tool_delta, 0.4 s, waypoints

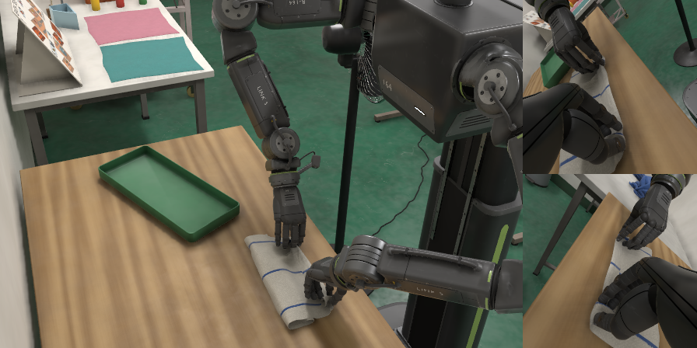R 71 842 961, 0 100 -2, 19 -2 -98, 12, tips 13 26 104, 19 50 107, 4 51 107, -12 53 105, -27 56 95. L 130 843 797, -1 100 1, 51 2 -86, 11, tips 12 -27 104, 19 -48 107, 1 -52 107, -13 -55 105, -27 -55 95. Base. Camera 860, 0 58 82, 100 0 0

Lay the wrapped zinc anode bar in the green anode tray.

R491493466500500513556t500473500i499530498m499528498r502526497l504524495 L492507466500500486558t500528500i499469498m502472498r502475497l504475495 B500500500
